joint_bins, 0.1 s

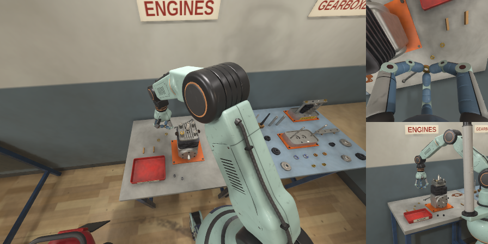R joints -25 37 84 -4 54 -15, 509 242 165, 0 -1 -100, 74 67 -1, 13, tips 0 -16 134, 12 7 132, -13 6 133. Torso joints 296. Base. Head -8 50. Camera 47 199 744, 64 -9 -77, -14 -99 0

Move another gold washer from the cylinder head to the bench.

127 137 124 128 123 129 0 128 128 128 128 128 128 128 128 128 128 128 128 128 128 128
